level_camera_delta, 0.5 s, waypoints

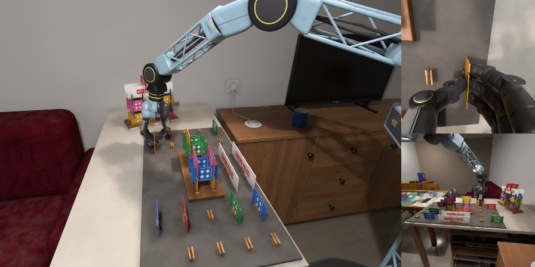R -192 488 870, -12 99 -3, -97 -12 -20, 0, tips 0 -14 176, 30 9 178, 0 9 178, -30 9 178. Base. Camera 552, 1 47 88, 100 -2 0

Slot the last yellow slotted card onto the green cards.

R505459499t500511495i500495498m500495497r500494497 B500500500
